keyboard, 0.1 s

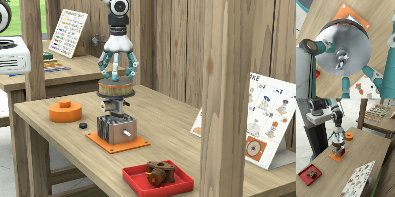R -107 395 1686, 0 100 0, 97 0 23, 74, tips 0 -44 146, 112 -36 130, 27 37 146, -27 37 146, -110 -36 131. Base. Camera 1395, 0 28 96, 100 0 0

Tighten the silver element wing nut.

> d1 z20 thumb 0 -4 0 middle 2 2 0 ring -2 2 0
